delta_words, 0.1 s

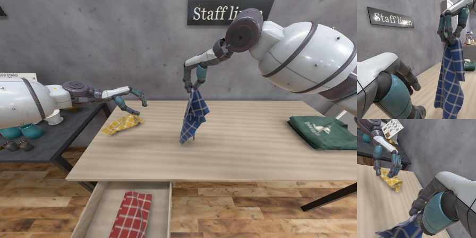R 59 233 477, -8 99 8, -73 -11 68, 0, tips 16 55 150, 32 65 154, 5 71 155. L -195 346 496, 64 77 -2, -57 45 -68, 36, tips 21 -30 153, 30 -86 155, 6 -86 155. Base. Head 0 40. Camera 1457, 0 64 76, 100 0 0

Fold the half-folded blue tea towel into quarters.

R right 2 up 13 away 2 tipaway 1 cw 2t510531485i497479490m501484492 L left 7 up 1 near 10 tipnear 4 ccw 6 tipright 4t500500500i500500500m500499500 B500500500 E500500
